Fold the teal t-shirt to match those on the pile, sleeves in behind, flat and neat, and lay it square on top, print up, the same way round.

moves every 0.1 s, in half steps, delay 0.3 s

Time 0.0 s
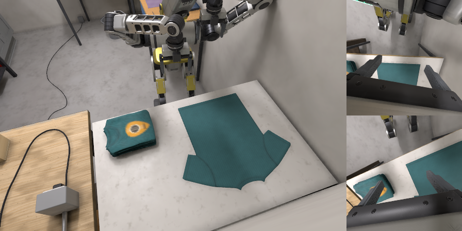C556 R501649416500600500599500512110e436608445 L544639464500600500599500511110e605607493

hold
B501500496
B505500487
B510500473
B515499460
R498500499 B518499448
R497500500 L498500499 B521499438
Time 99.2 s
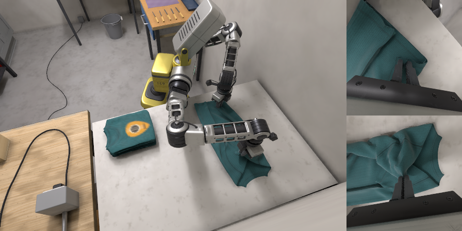C556 R574700334500600500532500405003e502653335 L560712411500600500574500568006e575643480

hold
hold
L503508503
hold
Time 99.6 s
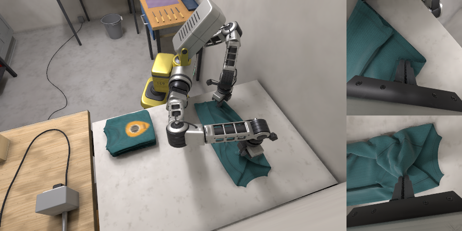C556 R574700334500600500532500405003e502653335 L561712411500600499574500568002e576643481

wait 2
R498502499 L506498508503506500500
R497502497 L507490514503512500500
R495502496 L505484515501516498500
R495502496500500503500 L504482514500516500500
R495504496 L505484512500514500500
R495504496 L504488511502514501500
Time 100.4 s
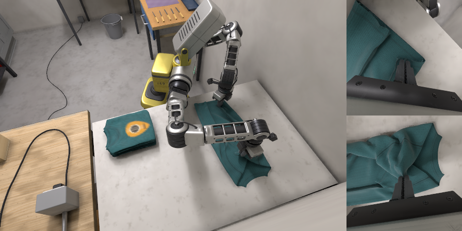C556 R574700334501600500532500405003e502654335 L562711413500600501577500564002e577643483

R494504495 L504490511500514500500
R494504495 L502494513500512500500
R494504495 L502498515500512500500
R494504495 L502500515502514501500
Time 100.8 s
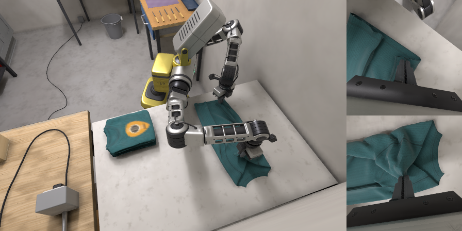C556 R573701333499600500532500405003e501654335 L562708416500600501584500555002e578642485

R494504495 L502500515502514501500
R492506493 L502500515501514498500
R492506493 L502500515500512500500
R492506493 L501500514500512500500
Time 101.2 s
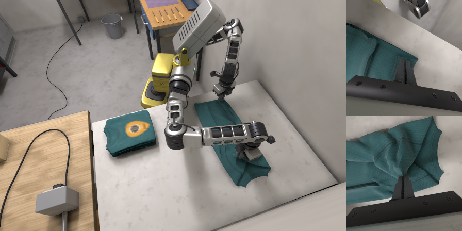C556 R571702332499600500532500405003e500656334 L563707419500600501589500546002e580643488

R492506493 L501502514500512500500e502496513
R491506495 L501502514500510500500
R493506496 L502500510500508500500
R495506496 L501502508500508500500
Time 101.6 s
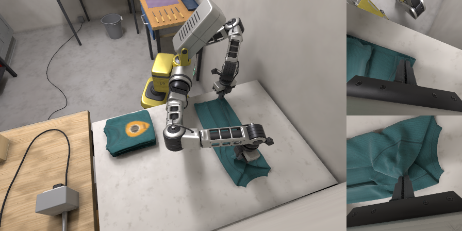C556 R570703330499600500532500405003e499658333 L563707422500600501593499538002e581643491

R495506496 L500502506500506500500
R494506498 L500504506500506500500
R494506498 L500504503
R495506496 L500506503500504500500
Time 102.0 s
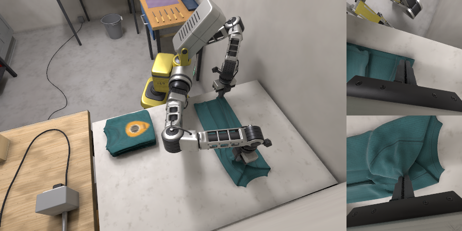C556 R569704329499600500532500405003e497660333 L564708424500600501595499532002e582643493

R497506497 L500506503
R496506499 L500506503
R498504499 L500504500
hold
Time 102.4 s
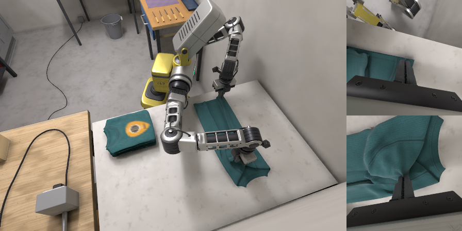C556 R567706329499600500532500405003e496661332 L564708425500600501596499529002e582643494

R500500500
hold
L499502502
R498504499498502499500 L498504499
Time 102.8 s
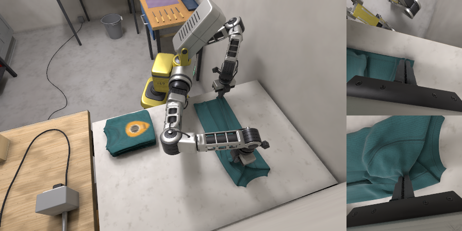C556 R567706329499600500532500405003e496662332 L564709425500600501596499529002e582644493

R497508500500502497510 L497506497499500502510
R496508502500500497509 L493504496499500502508
R496504502500500500518 L491502498500500500508
L490498496
R499496502500500500508 L490494496500500500507
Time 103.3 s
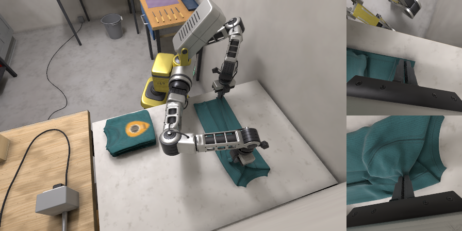C556 R567707329501600500532500405014e495665331 L563710424500600500596500529012e582644493

R497490503 L490490496
R497484503 L491484495
R502476504 L494476495
R505466507 L495466496
